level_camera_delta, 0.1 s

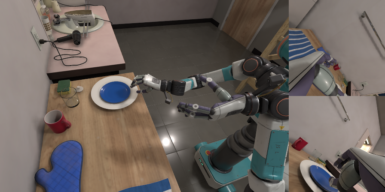R -11 575 572, -75 65 14, -63 -76 12, 34, tips 15 23 122, 21 72 123, 4 73 123, -12 72 119, -28 73 108. L 164 318 310, -74 3 68, 64 -31 71, 93, tips 15 10 122, 21 -103 119, 4 -105 123, -13 -106 119, -28 -101 98. Camera 672, 5 74 67, 100 -6 0

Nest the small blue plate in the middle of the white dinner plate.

R523466496501500508507t500498500i500503500m500503500r500503500l500503500 L500500500
